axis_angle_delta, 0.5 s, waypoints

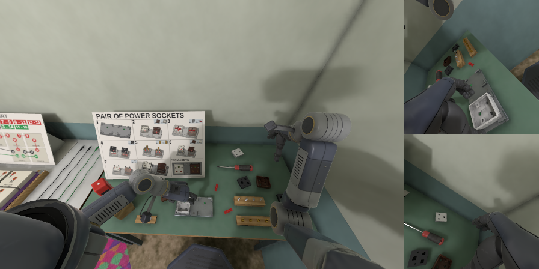R 507 -209 280, 0 0 -100, 100 0 0, 96, tips 15 -12 123, 21 106 124, 4 106 125, -13 107 122, -28 104 102. L 317 137 60, 11 1 -99, -17 99 -1, 71, tips 15 -4 124, 24 -90 125, 6 -89 125, -10 -40 64, -22 -40 59. Base. Camera 114 14 693, 70 12 -70, 17 -99 0

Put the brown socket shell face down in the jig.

right position: 0.0 0.0 0.0
left position: 6.6 5.4 7.4; rotation: -0.07 0.18 0.98 31.1; gripper: 7.0; thumb: 0.0 0.0 0.0; index: 0.0 0.0 0.0; middle: 0.0 0.0 0.0; ring: 0.0 0.0 0.2; little: 0.1 0.1 0.1
base: 0.0 0.0 0.0
